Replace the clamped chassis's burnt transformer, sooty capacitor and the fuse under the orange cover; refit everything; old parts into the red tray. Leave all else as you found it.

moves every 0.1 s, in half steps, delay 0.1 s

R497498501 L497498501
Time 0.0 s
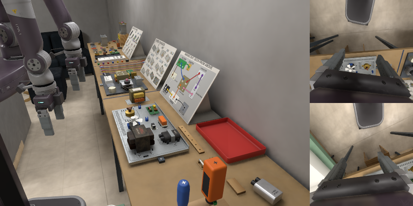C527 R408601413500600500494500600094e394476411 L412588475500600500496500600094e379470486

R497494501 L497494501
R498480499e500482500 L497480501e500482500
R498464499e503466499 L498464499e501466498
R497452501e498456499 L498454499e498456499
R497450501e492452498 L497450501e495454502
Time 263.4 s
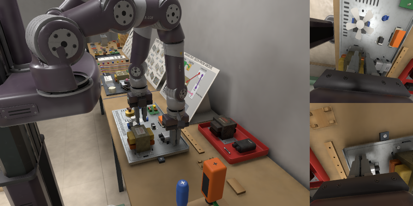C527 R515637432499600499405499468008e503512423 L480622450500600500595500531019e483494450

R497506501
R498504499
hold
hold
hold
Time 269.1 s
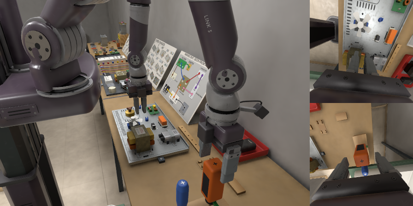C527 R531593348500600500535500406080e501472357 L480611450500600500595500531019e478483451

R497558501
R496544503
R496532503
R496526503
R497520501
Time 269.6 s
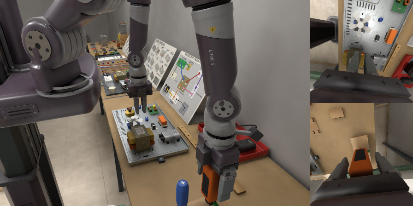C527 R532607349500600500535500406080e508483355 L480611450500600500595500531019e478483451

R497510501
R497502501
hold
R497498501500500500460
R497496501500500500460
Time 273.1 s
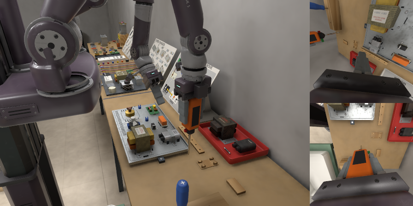C527 R523584393500600499583500556046e494464385 L503598444537578449475561575000e481483474

R486496566502424501500 L518488495470464512500
R484496566502424501500 L510492498481478507500
R487498565502424501500
R486498566502424501500
R486496566502424501500 L497498501500500500500
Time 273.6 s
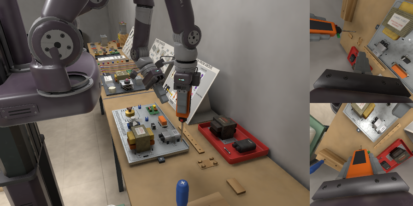C527 R519584411500600500525501597046e491465397 L506596444543571444456571556000e482486477

R487496565503424499500
R487496565503424499500 L498498499
R487498563502428501500
R488502557500434500500
R490508544500450500500
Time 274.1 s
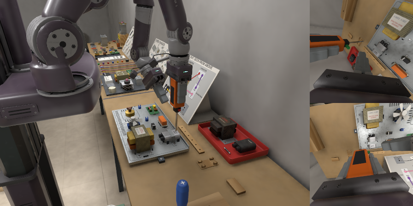C527 R516585429499600500456500590046e488467407 L506596444543571444456571556000e482486477

R492512530502466501500
R496508513503482499500
hold
R496498498500500500500
hold
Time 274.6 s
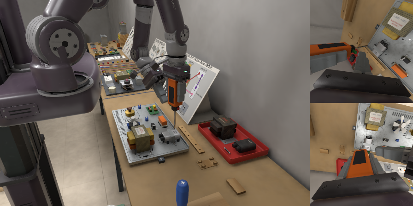C527 R515587435500600500437500578046e488470412 L506596444543571444456571556000e482486477

L499498497
L507498490
L514498480
L512498479
L508498484
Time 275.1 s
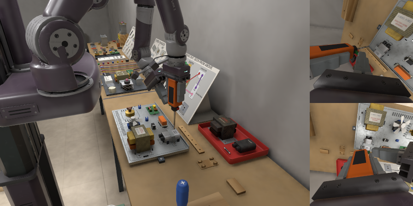C527 R515587435500600500437500578046e488470412 L508596441543571444456571556000e483486475

L508498488
L507498490
L503498493
L498498499
L483498516
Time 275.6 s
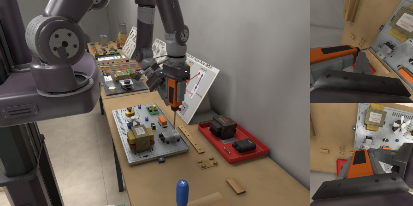C527 R515587435500600500437500578046e488470412 L510596438543571444456571556000e483486471

R498498499 L467498535
R499512497 L455494556503502499500
R498530495 L447488572506504501500
R497542496 L451476578511510505500
R499548497 L455464580516516508500
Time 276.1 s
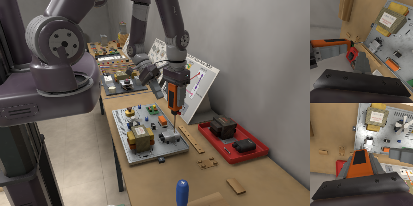C527 R515592434499600500437500578046e489472413 L500594453542573445457569559000e479484484

R498544499 L459458580518518509500
R498534499 L461456581520520510519
R498516499 L463454582519520511500
R496502498 L463454582519520511500
L463456582517520510500
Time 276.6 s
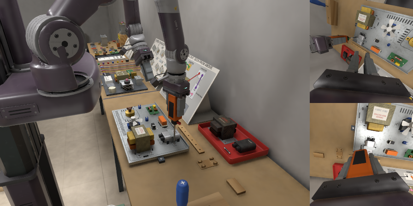C527 R515602434499600500437500578046e493481416 L490582476527584452464555576019e462467495

L463458576516518512500
L469464565514514511500
L479474548510512507500
L488486525506508505500
hold
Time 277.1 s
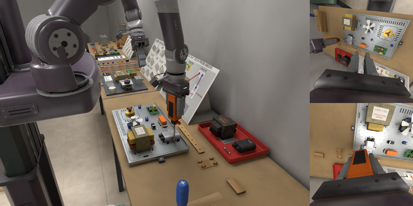C527 R515602434500600500437500578046e493481416 L482573493514590459472543586019e450458497

hold
hold
hold
hold
R500498496 L497496496
hold
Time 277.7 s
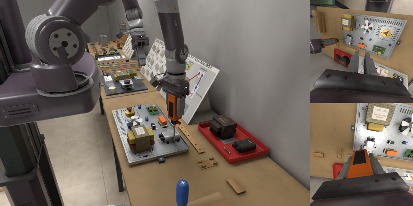C527 R515602434500600500437500578046e493481416 L482573494513591460472542586019e450458497

hold
hold
R499494497 L499500497
L499504497
Re501498498 L499510497e500514500
Re495502496 L498516499e498520499
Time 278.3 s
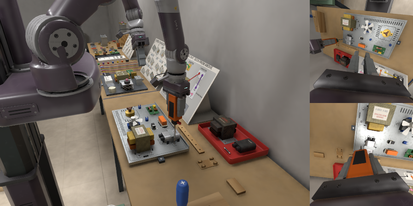C527 R515602434500600500437500578046e494481416 L482573493513591460472542586019e450458497

Re491504491 L496520498e498524499
Re489504490 L497526496e500528500
Re487506489 L497530496e500534500
Re486508489 L499534497e500538500
Re485510486 L499536497e500540500
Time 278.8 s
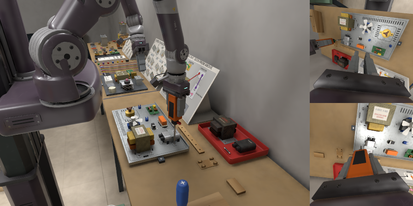C527 R515602434500600500437500578046e491482414 L482580493513591460472542586019e450466497

Re483512485 L499538497e502540501
Re485512486 L497538496e501540503
Re485512486 L496538498e501540503
Re485514486 L498538499e502540501
Re485516486 L499536497e500540500
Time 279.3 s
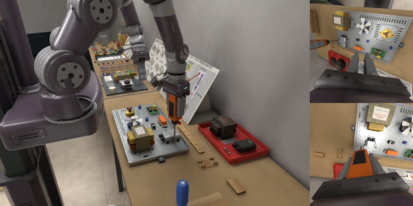C527 R515602434500600500437500578046e487485410 L482591493513591460472542586019e450477497

Re485516486 L499532497e499536497
Re487514489 L499526497e498532499
Re491512491 L498522499e500526500
Re494510495 L496518498e502520501
R498500499 L497512496e502514501
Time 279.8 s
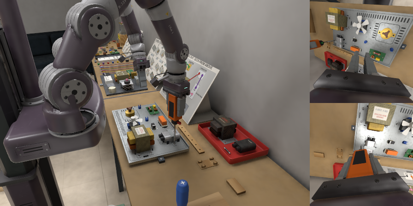C527 R515602434500600500437500578046e483489407 L482600494513591460472542586019e450486497

L499506497e502508501
hold
hold
hold
R500502500
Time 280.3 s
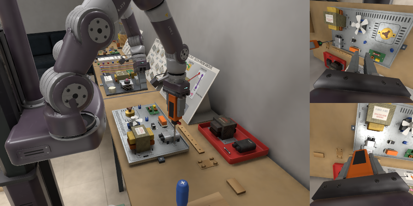C527 R515602434500600500437500578046e482490407 L482602493513591460472542586019e450488497

R502506501
R502508501
R500510500
R498508499
R499510497
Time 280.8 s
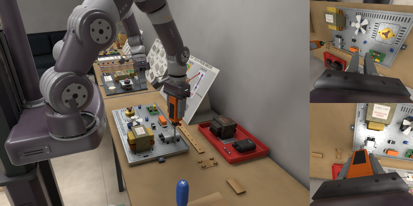C527 R515604435499600500438499578046e483491408 L482602494513591460472542586019e450488497

hold
hold
hold
hold
hold
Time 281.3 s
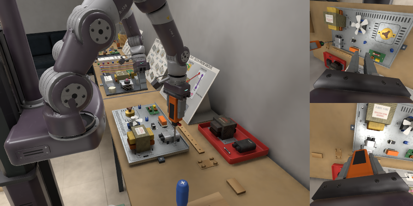C527 R515604435499600500437499578046e484492408 L482602493513591460472542586019e450488497

R499510497
R497510496
R498510495
R498512495
R496512494
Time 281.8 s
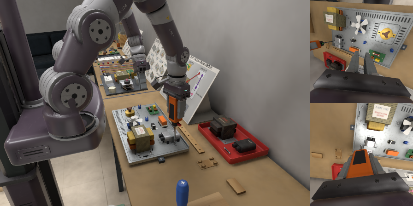C527 R515604435499600500437499578046e484492408 L482602493513591460472542586019e450488497

hold
hold
hold
R498512495
hold
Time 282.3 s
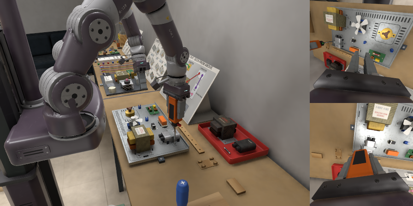C527 R515605434500600500437499578046e483492408 L482602494513591460472542586019e450488497

hold
R497512496
hold
R498512495
hold
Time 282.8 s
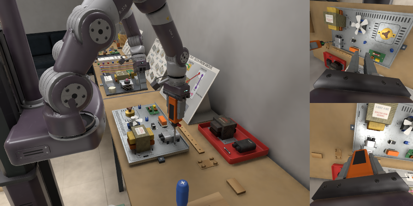C527 R515605434500600500437500578046e484492408 L482602493513591460472542586019e450488497

R498512495
hold
hold
hold
hold
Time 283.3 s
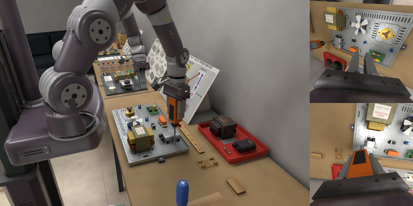C527 R515605434499600500437499578046e484492408 L482602494513591460472542586019e450488497

hold
hold
hold
hold
hold
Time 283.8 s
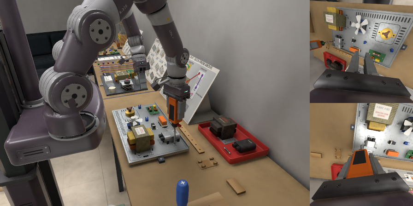C527 R515605434499600501436499577046e484492408 L482602493513591460472542586019e450488497

R497506496
R497502496
hold
hold
hold
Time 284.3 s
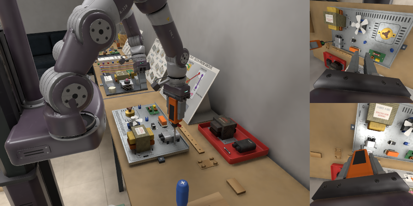C527 R515605434499600501436499577046e484492408 L482602494513591460472542586019e450488497

R497498496498500499500
R498492495498496499500
R497470492500496500500
R494446486498494499500
R472454475498478499500
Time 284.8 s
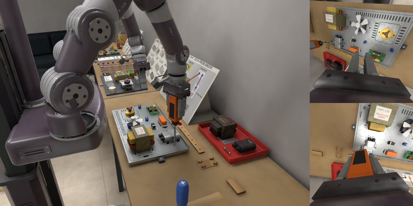C527 R515601434500600500434499575046e482490406 L482602494513591460472542586019e450488497

R453472468500460500500
R443486466499450502500
R439494466499446502500
R438500468500446500500
R436506467500448500500
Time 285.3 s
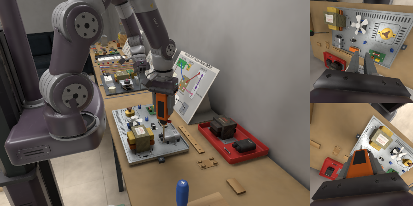C527 R502596425500600500409500542046e473482400 L482602493513591460472542586019e450488497

R442520477499464502500
R455530487499482502500
R478520496
R492506498500498500500
hold
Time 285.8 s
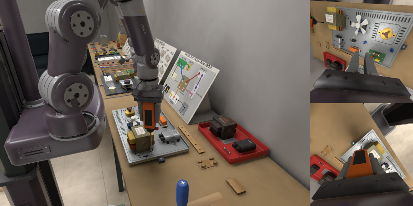C527 R491602421500600500402500520046e469482401 L482602494513591460472542586019e450488497

R497496496
hold
R497500496
R496506498
R496510498
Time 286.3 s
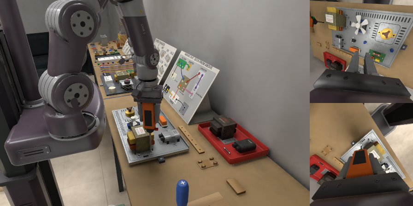C527 R490603421500600500402500519046e469482401 L482602493513591460472542586019e450488497

R499510497
R499508497
R497508496
R497510496
R499510497501500503500
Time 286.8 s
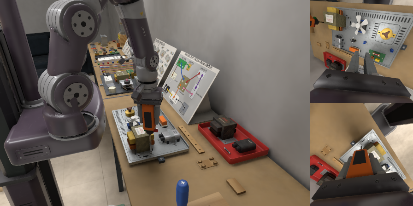C527 R490604421501600500402501519046e471483402 L482602493513591460472542586019e450488497

hold
hold
R495508496500500500500
hold
R497508496
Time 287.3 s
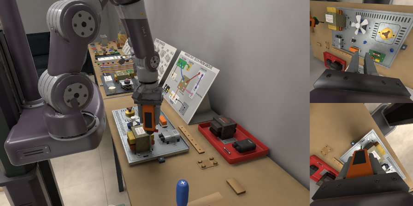C527 R490604421500600500402500519046e471483402 L482602493513591460472542586019e450488497

hold
R497508496
R495508496
R496508494
R495508493
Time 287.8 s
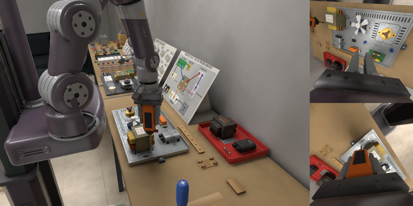C527 R490605421500600500402500519046e471483402 L482602494513591460472542586019e450488497

R495508493
hold
R496508494
hold
R496508494
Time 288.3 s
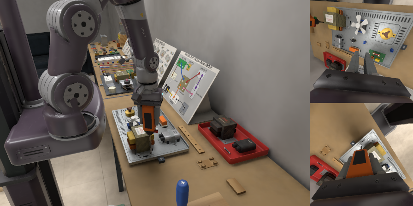C527 R490605421501600501402500519046e471483402 L482602494513591460472542586019e450488497

hold
R495508496
R495508496
hold
hold
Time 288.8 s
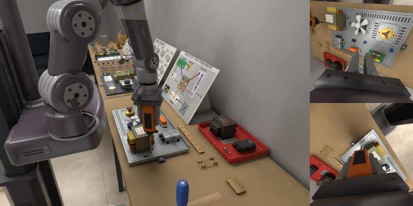C527 R490605421501600501402500519046e471483402 L482602494513591460472542586019e450488497

R495508496
hold
hold
hold
R497506496
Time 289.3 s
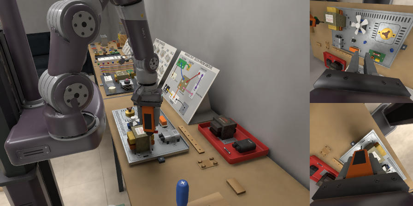C527 R490605421501600501402501519046e471484402 L482602493513591460472542586019e450488497

hold
hold
hold
hold
hold
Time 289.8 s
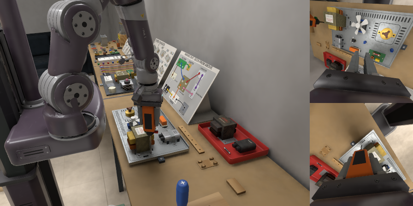C527 R490605421500600500402500518046e471484402 L482602493513591460472542586019e450488497

R495504496
R495502496
R495498496
hold
hold
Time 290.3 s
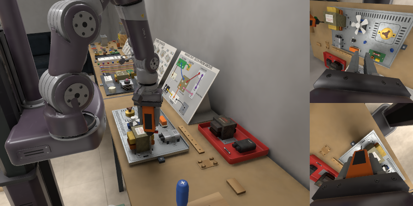C527 R490605421500600500401500517046e471484402 L482602494513591460472542586019e450488497

R497496496499500502500
R497490496499498502500
R495474496
R490460493
R467472486500502500500
